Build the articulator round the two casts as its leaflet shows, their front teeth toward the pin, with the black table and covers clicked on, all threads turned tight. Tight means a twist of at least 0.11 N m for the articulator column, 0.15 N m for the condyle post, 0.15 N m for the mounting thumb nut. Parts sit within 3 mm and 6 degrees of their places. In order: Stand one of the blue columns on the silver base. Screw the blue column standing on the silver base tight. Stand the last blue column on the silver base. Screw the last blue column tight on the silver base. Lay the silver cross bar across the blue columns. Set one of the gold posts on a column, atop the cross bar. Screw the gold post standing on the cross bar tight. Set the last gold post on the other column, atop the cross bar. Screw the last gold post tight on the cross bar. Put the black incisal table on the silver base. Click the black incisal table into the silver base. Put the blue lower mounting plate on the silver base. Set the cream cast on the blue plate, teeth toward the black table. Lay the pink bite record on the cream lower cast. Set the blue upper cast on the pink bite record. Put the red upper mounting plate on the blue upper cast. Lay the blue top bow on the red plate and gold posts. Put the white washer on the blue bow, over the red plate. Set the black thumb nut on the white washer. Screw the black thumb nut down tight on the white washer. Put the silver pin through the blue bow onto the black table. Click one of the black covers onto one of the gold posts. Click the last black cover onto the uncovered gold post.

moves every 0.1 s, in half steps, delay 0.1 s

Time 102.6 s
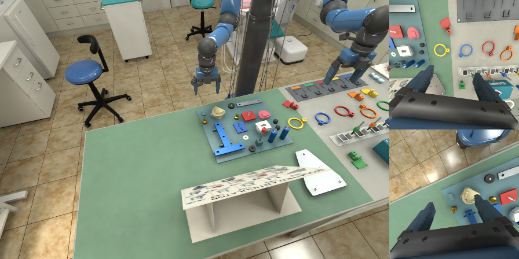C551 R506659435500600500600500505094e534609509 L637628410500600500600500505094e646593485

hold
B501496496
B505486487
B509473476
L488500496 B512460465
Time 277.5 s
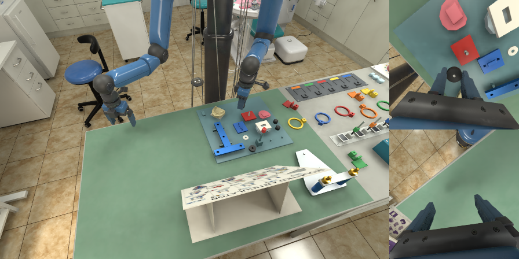C551 R406673399500600500599500486094e448623466 L555677423499600500459500409035e577627497

L585500405
L586500404
L585498402
L584498403
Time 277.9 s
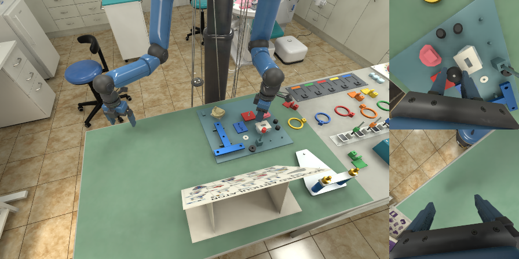C551 R406673398500600500599500486094e448623466 L574677402500600500459500409035e572629478

L584500403
L584500403
L584498403
L583498406
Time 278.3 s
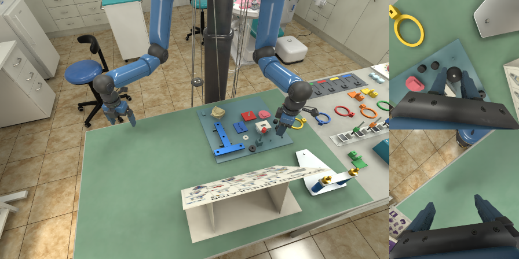C551 R406673398500600500599500486094e448623466 L592677381500600500459500409035e577626456

L580500408
L564510427
L542520449
L522526472
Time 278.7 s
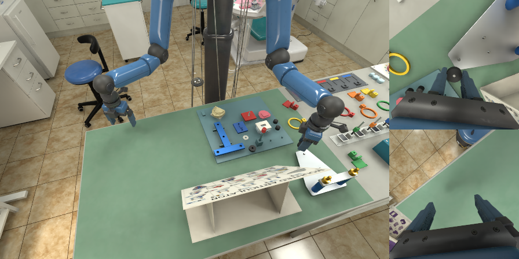C551 R406673398500600500599500486094e448623466 L608679364500600501459501409035e585619439

L508524490
L500514500
hold
hold
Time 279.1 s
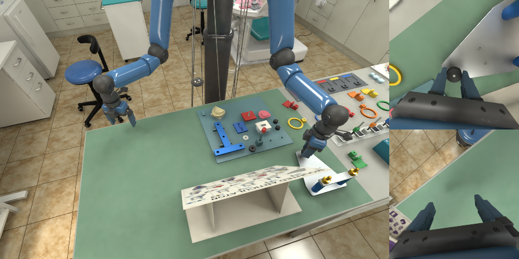C551 R406673398500600500599500486094e448623466 L610683362500600500459500409035e585618437

hold
L502506499
L503510501
L503508501
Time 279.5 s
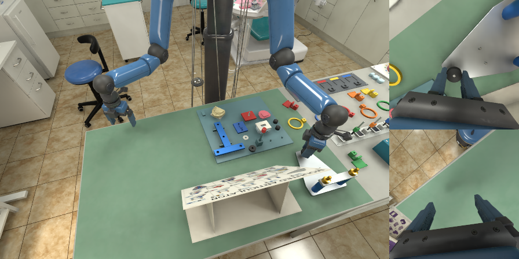C551 R406673398500600500599500486094e448623466 L610684362500600500458500409035e585618437

L503504501
L500506500
L500508500
L498510501
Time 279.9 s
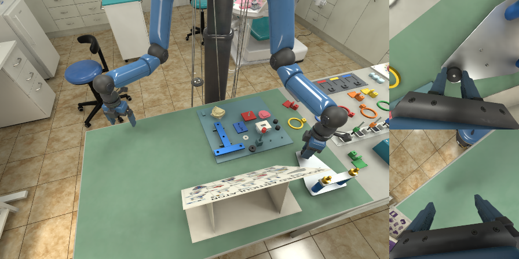C551 R406673399500600500599500486094e448623466 L611685361501600500459500409035e586618437

L498516501
L498520501
L498524501
L498528501
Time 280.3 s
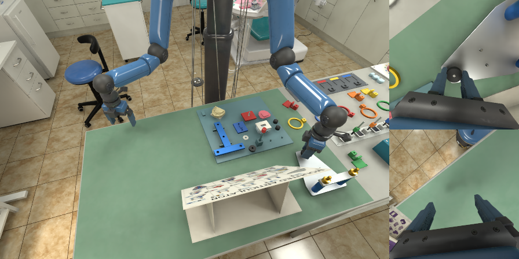C551 R406673399500600500599500486094e448623466 L611685361501600499459500409035e586618437

L499530503
L499530503
hold
L497524502
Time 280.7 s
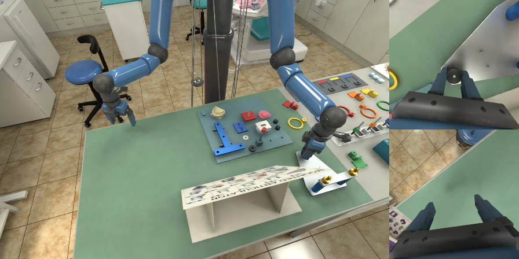C551 R406673399500600500599500486094e448623466 L611686361501600499459500409035e586617436

hold
L495520503
L497514502
L497508502
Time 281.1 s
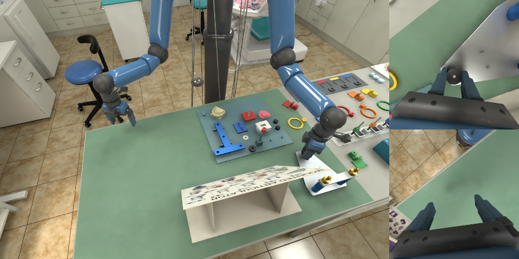C551 R406673399500600500599500486094e448623466 L611687361501600499459500409035e586618436

L497500502
L497494502
L497494499
hold
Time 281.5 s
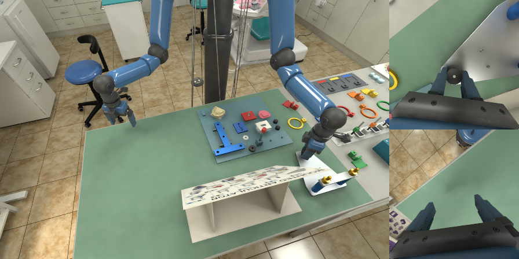C551 R406673398500600500599500486094e448623466 L611686361500600500458500409035e586618437

hold
hold
hold
hold
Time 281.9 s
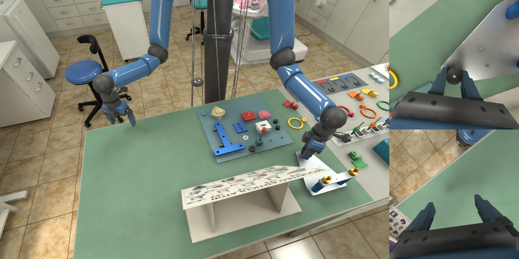C551 R406673399500600500599500486094e448623466 L611686361500600500458500409035e586618437

L501500502
hold
hold
hold
L503490501
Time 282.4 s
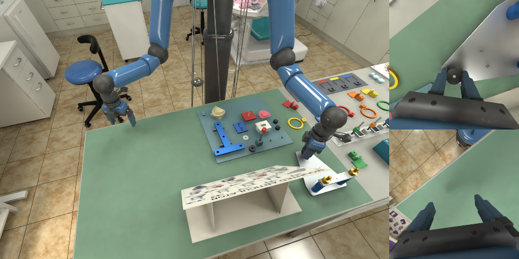C551 R406673398500600500599500486094e448623466 L611686361500600500459500409035e586618437

L502482499
L500486500
hold
hold
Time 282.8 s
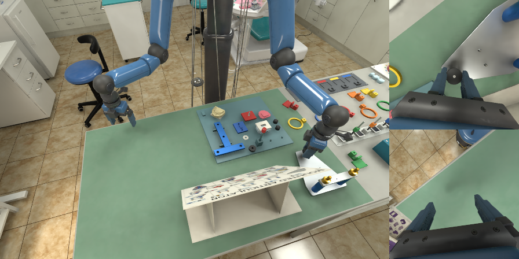C551 R406673398500600500599500486094e448623466 L611683361500600500459500409035e586618437

hold
L500498500496500491500
L500498500491500480500
L501500502488500476500
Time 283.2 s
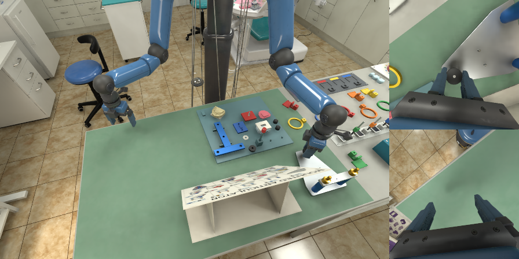C551 R406673398500600500599500486094e448623466 L611683361508600497458500409035e584620440

L501498502488500476500
L501498502488500476500
L501500502490500478500
L500510500494500485500
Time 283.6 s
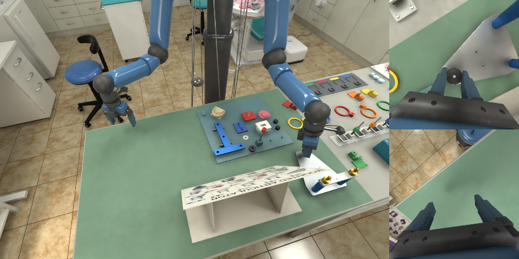C551 R406673399500600500599500486094e448623466 L611683362525596488459500409035e579623446

L500518500
L500514500
L500506500
L500506500
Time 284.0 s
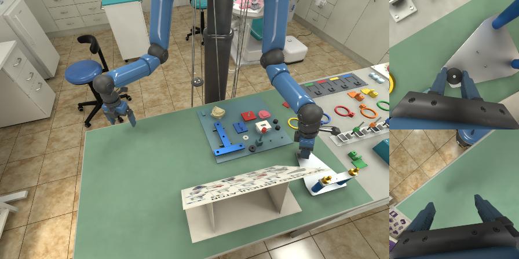C551 R406673398500600500599500486094e448623466 L612686361528595488459501409035e579623447

L500508500
L500508500
L500512500
L501516502
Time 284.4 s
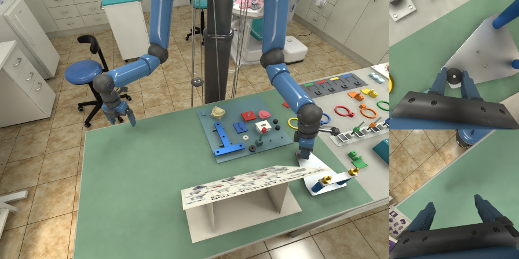C551 R406673399500600500599500486094e448623466 L612686361528595487459500409035e579623446

L501520502
L501524502
L501528502501500502500
L501532502
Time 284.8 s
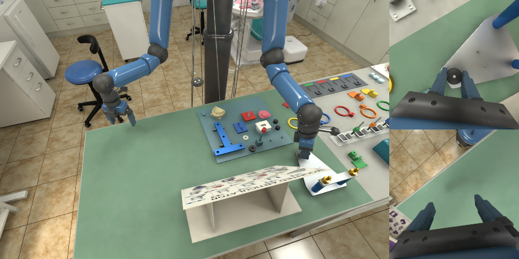C551 R405673399500600500599500486094e448623466 L612686361528595487459500409035e579623446

L501536502
hold
hold
L501532502
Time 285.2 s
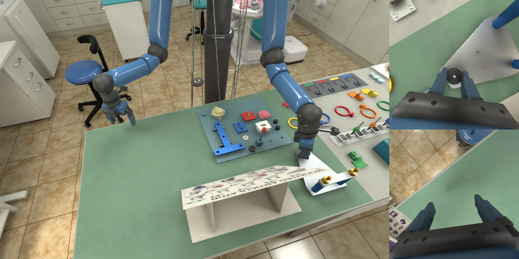C551 R405673399500600500599500486094e448623466 L612686361528595487459500409035e579623446

L501526502
L501522502
L500516500
L500510500
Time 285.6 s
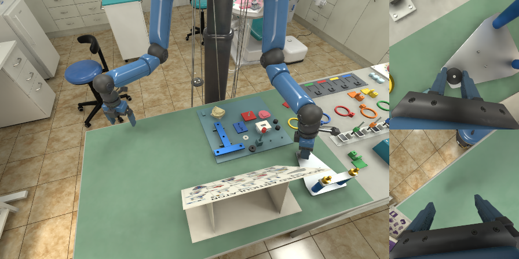C551 R406673399500600500599500486094e448623466 L612686361528595487459500409035e579623446

L500506500
L500500500
L500496500
L500494500
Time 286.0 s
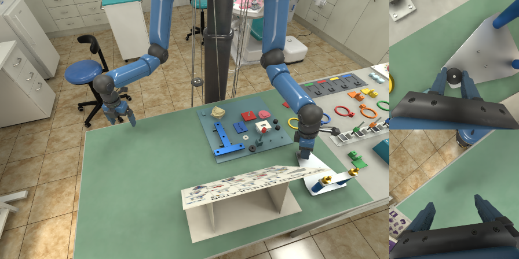C551 R406673398500600500599500486094e448623466 L612686361528595488459500409035e579623447

hold
hold
hold
L500494500
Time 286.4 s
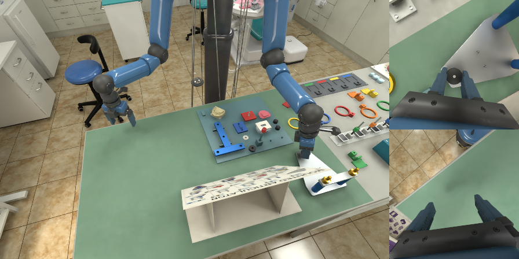C551 R406673399500600500599500486094e448623466 L612685361528595488459500409035e579623447

L500490500
L500492500
hold
hold
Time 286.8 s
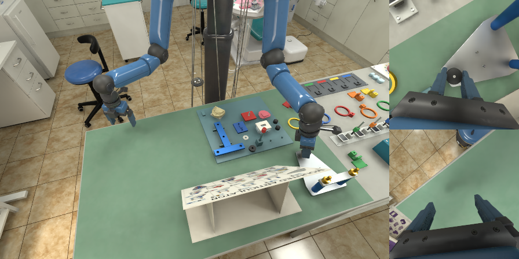C551 R406673398500600500599500486094e448623466 L612684361528595488459500409035e579623447

hold
L500500500504500509500
L500502500509500520500
L500502500512500524500
L499502503512500524500
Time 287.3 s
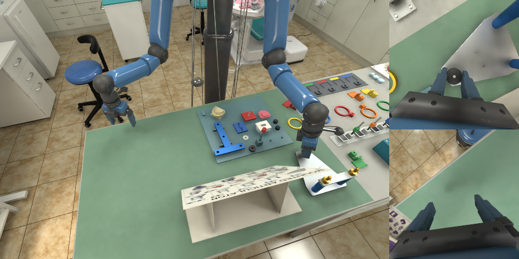C551 R406673399500600500599500486094e448623466 L611684361518598492459500409035e582621442

L499500503512500524500
L498500501512500524500
L500504500506500515500
L500506500
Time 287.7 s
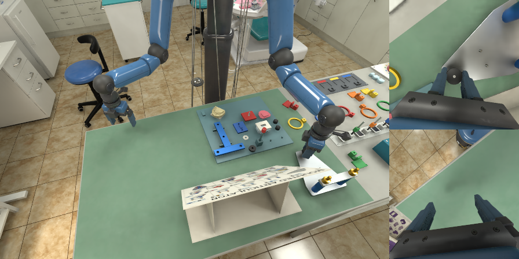C551 R406673398500600500599500486094e448623466 L611684362502600500459501409035e585618438

L501506502
L498504501
L500506500
L500510500
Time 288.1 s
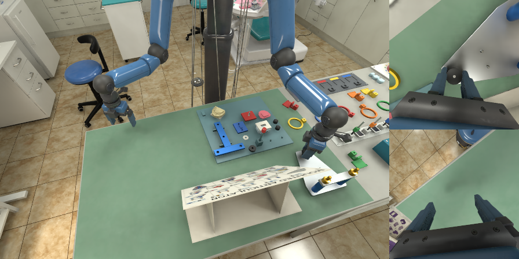C551 R406673398500600500599500486094e448623466 L611686362500600500458500409035e586618437

L500510500
L500512500
L501516502
L503520501
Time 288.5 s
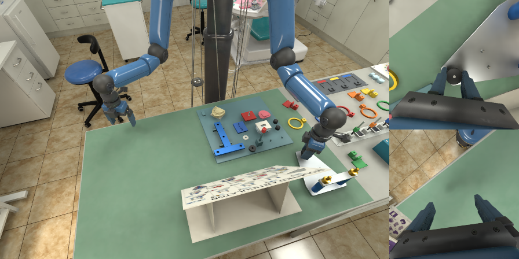C551 R406673399500600500599500486094e448623466 L611687362500600500458500409035e586618437

L503524501
L503528501
L503532501
L501534502
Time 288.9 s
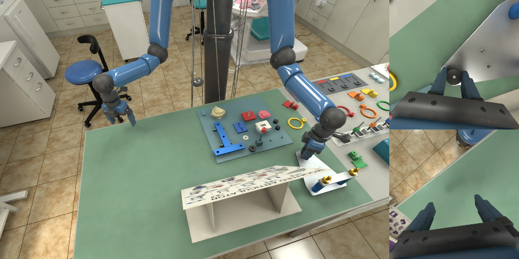C551 R405673399500600500599500486094e448623466 L611687362500600499458500409035e586617436

hold
hold
L503528501
L503522501
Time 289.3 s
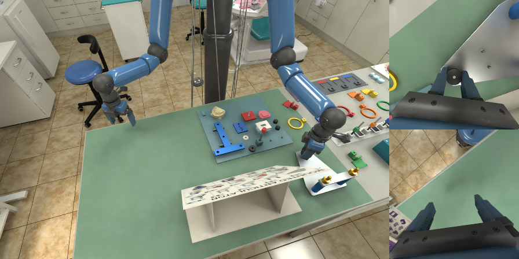C551 R405673399500600500599500486094e448623466 L611687362500600500458500409035e586617436

L502514499
L502508499
L502502499
L502496499
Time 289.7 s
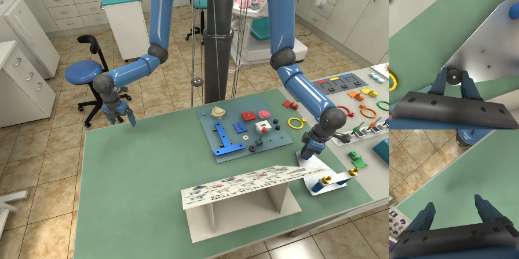C551 R406673399500600500599500486094e448623466 L611687362500600500458500409035e586618437

L502494499
hold
hold
hold
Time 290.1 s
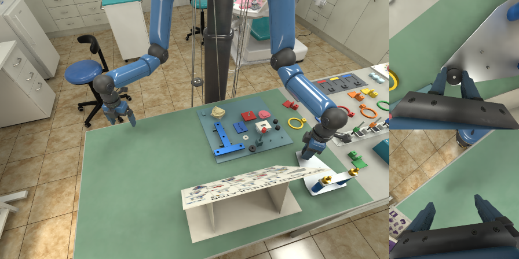C551 R406673398500600500599500486094e448623466 L611686361500600500458500409035e586618437

hold
L500500500498500494500
L500502500495500486500
L501500502493500483500
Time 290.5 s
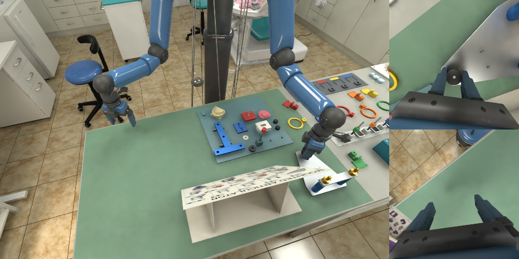C551 R406673398500600500599500486094e448623466 L611687361503600499459500409035e585618437

L501500502493500486511
L500500500494500492500
hold
hold
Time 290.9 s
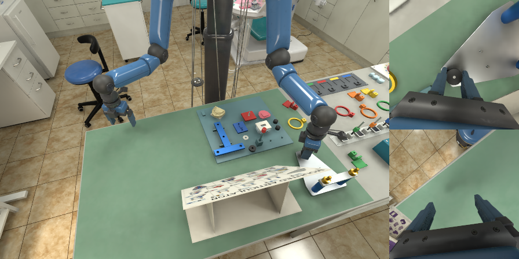C551 R406673399500600500599500486094e448623466 L611687362512599494459500409045e583620441

hold
hold
L500498500501500502500
L498496501506500513500
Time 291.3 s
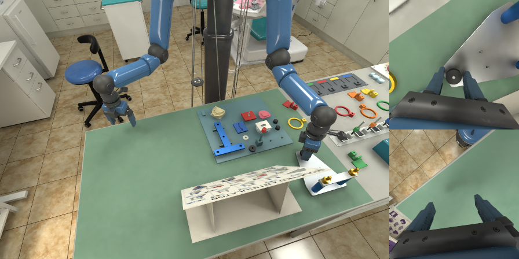C551 R406673398500600500599500486094e448623466 L611687361512599495459500409046e583620441

L497494502512500524500
L499496503509500516500
L500498500502500506500
hold
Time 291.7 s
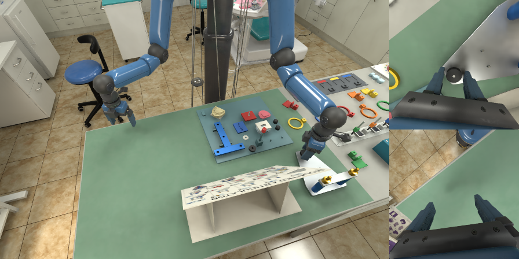C551 R406673398500600500599500486094e448623466 L611686362501600500459500409046e586618437

L498498501500500500500
hold
L500500500
L502500499500500500480
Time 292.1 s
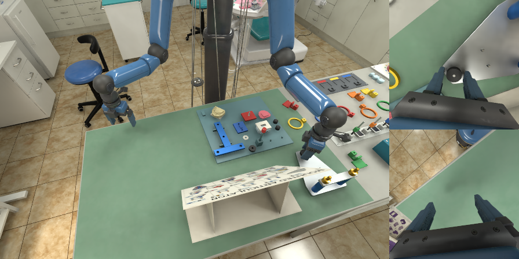C551 R406673399500600500599500486094e448623466 L611686362500600500459500409046e586618437

hold
L501500502
hold
hold
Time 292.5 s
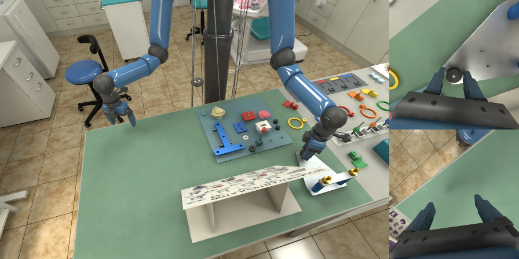C551 R406673398500600500599500486094e448623466 L611686362500600500459500409035e586618437

hold
L500500500
L500504500
L500508500
L500512500
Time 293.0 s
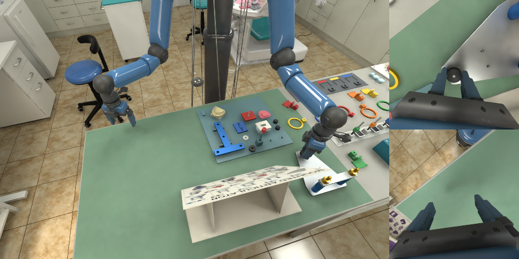C551 R406673399500600500599500486094e448623466 L611686362500600500459500409035e586618437

L500516500
L500520500
L501522502
L501522502
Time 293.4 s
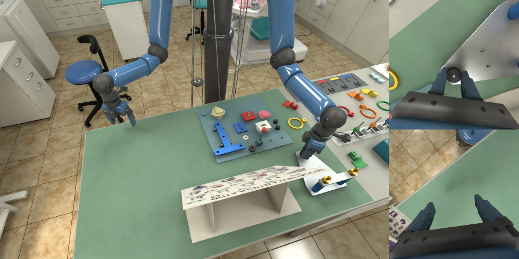C551 R406673399500600500599500486094e448623466 L611686362500600500458500409035e586617436

hold
hold
L500514500
L500508500
L500502500
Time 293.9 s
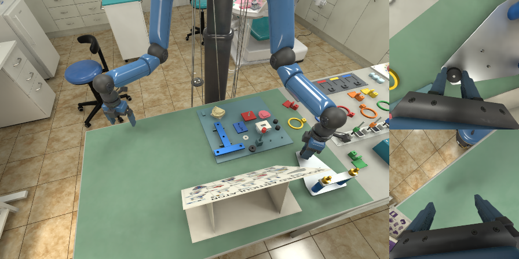C551 R406673399500600500599500486094e448623466 L611686362500600500458500409035e586618437

L500496500
L500494500
hold
hold
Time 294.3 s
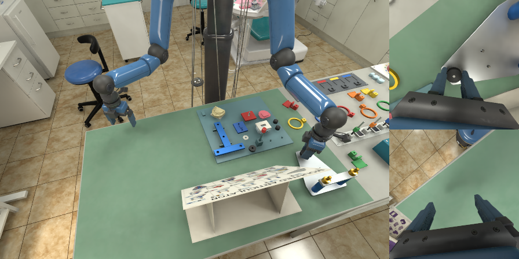C551 R406673398500600500599500486094e448623466 L611686362500600500458500409035e586618437

L500494500500500500510
hold
hold
hold
